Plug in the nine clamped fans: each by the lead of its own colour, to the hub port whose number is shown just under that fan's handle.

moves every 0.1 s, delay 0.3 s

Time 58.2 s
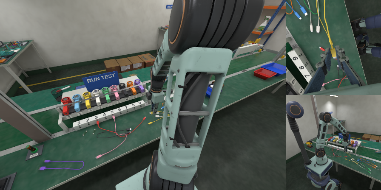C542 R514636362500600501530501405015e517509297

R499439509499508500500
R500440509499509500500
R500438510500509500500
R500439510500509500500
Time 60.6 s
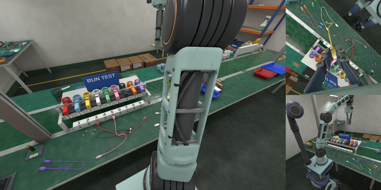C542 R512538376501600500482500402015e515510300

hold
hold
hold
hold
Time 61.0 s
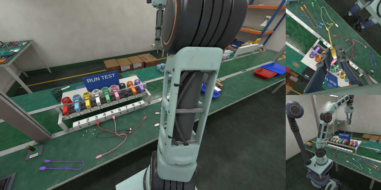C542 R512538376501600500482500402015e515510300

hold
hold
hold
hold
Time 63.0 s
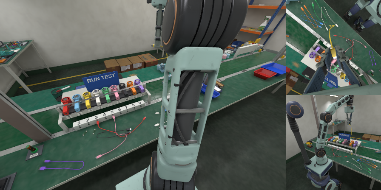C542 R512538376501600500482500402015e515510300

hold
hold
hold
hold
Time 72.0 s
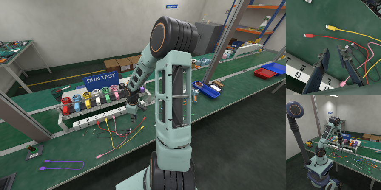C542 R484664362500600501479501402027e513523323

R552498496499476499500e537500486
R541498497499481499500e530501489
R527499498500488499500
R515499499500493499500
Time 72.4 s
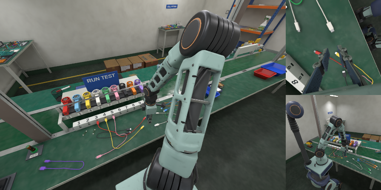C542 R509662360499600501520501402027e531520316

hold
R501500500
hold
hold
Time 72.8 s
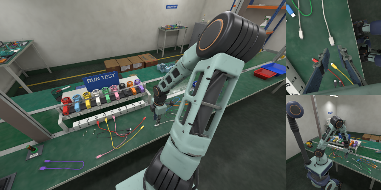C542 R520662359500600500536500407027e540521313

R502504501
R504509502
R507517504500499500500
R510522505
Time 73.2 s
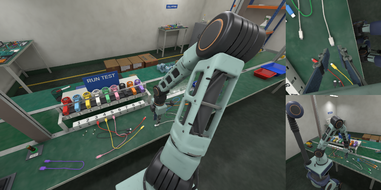C542 R520662359500600500536500407027e540521313

R510522506
R508519504
R504515502
R501511501
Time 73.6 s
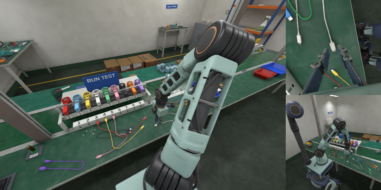C542 R523670361500600500537500407027e542525318

R500507501
R500504500
hold
hold
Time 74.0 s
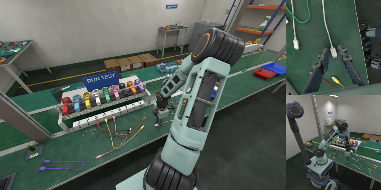C542 R525676362500600500537500407027e543529323

R500500500500500500480
hold
hold
hold
hold
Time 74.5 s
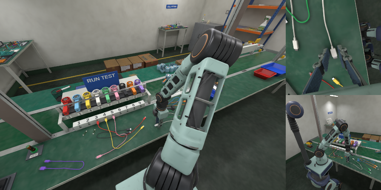C542 R525677362500600500537500407027e543530324

hold
hold
hold
Re494498501
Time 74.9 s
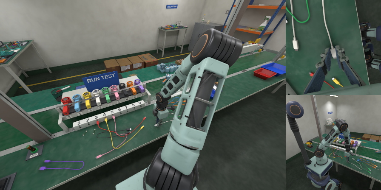C542 R525677362500600500537500407015e543530324

Re484496502
Re477494503
Re476495504
Re476495504
Re477497503
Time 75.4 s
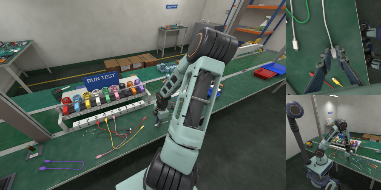C542 R525676362500600500537500407015e540529324

Re479498502
Re480498503
Re482498502
R500497500
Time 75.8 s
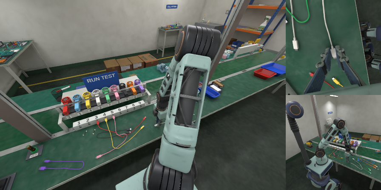C542 R525676362500600500537500407015e530527326

R499491500
R499480502500501499500
R498469504500503500500
R498458506500504500500
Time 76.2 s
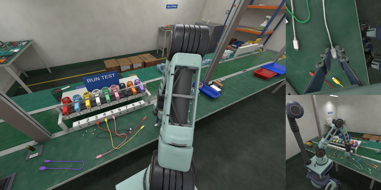C542 R525675362500600500537500407015e524526326

R500449507500506500500
R500444508499507500500
R500440510499508500500
R500440510499508500500
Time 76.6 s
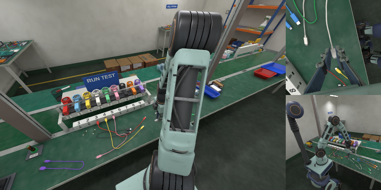C542 R524660364500600501532501405015e522519316

R500440510500508500500
R500439510500508500500
R500440510499508501500
R500439510499508501500
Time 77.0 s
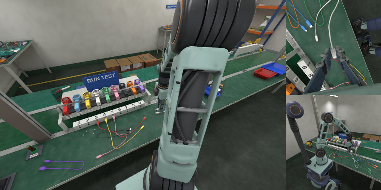C542 R524634368501600501521500402015e519511301

R500439510499508500500
R500440510500508500500
R501441511500508500500
R501440511499508500500
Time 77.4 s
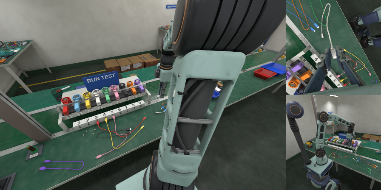C542 R524608372500600501509501400015e517507290

R501439511499508500500
R501440510499508500500
R501441510500508500500
R501441511500508500500
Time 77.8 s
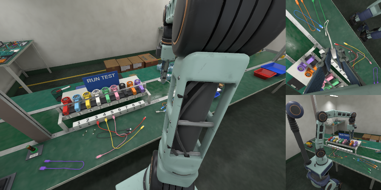C542 R524581376500600500497500400015e516507288

R501443511499508500500
R501448510499507500500
R501458508500506499500
R501471505500504499500
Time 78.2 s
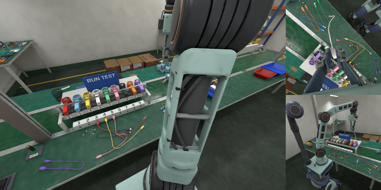C542 R524555380500600501485501401015e517508294

R500485504500502500500
R500495503500501500500
hold
hold
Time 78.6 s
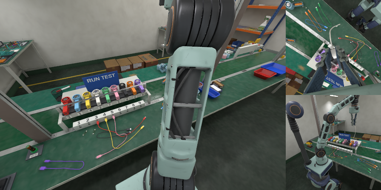C542 R524539383501600500478501402015e518513306

hold
R501500500
hold
hold
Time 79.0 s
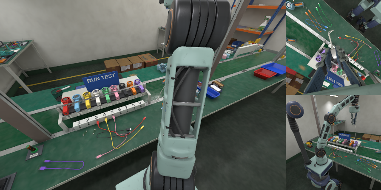C542 R524538383501600501477501403015e518514308

hold
hold
hold
hold
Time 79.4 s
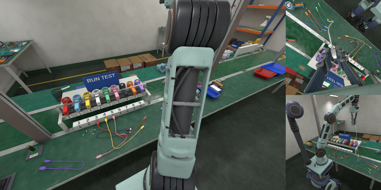C542 R524538383501600501477501403015e518514308

hold
hold
hold
hold
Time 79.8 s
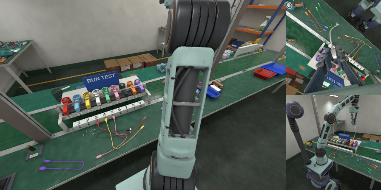C542 R524538383501600501477501403015e518514308

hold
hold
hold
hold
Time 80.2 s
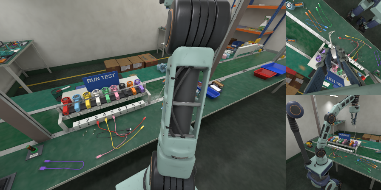C542 R524538383501600501477501403015e518514308

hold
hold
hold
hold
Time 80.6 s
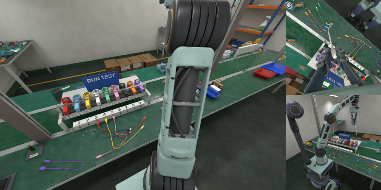C542 R524538383501600501477501403015e518514308

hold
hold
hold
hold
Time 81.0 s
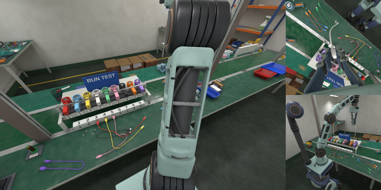C542 R524538383501600501477501403015e518514308

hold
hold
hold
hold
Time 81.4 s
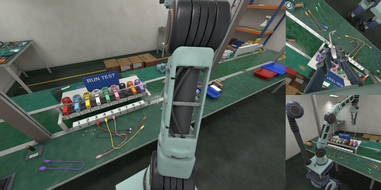C542 R524538383501600501477501403015e518514308

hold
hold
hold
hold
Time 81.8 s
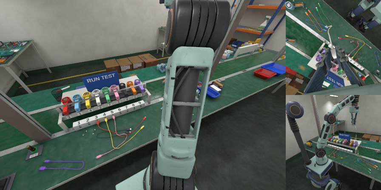C542 R524538383501600501477501403015e518514308

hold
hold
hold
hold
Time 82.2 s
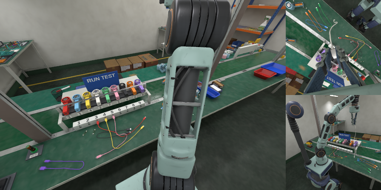C542 R524538383501600501477501403015e518514308

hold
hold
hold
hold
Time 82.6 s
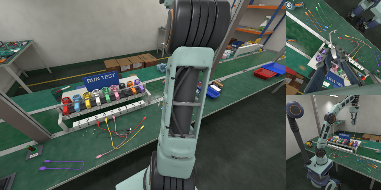C542 R524538383501600501477501403015e518514308

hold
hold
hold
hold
